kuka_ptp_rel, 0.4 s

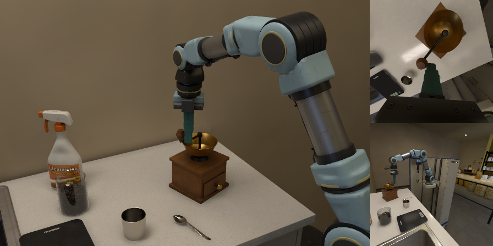R joints 70 24 -14 90 6 66 -140, 250 -664 218, 0 -1 -100, -82 58 -1, 0. Torso joints 704. Camera 763 265 752, -43 -80 -42, -88 47 0

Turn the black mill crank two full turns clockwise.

PTP_REL {A1 0.14, A2 0.14, A3 0.02, A4 -0.36, A5 0.02, A6 0.23, A7 -0.09}
GRIP(0.2)
